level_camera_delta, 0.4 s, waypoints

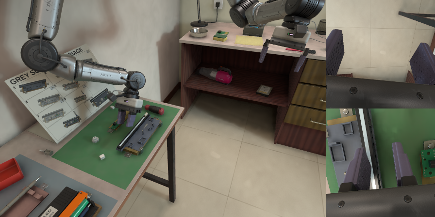R -174 547 651, -25 82 -52, -90 0 43, 33. L 356 298 624, -24 94 -23, -84 -8 54, 94. Base. Camera 621, -2 60 80, 100 4 0

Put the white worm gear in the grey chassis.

R366517472500499500511 L500500500 B500500500
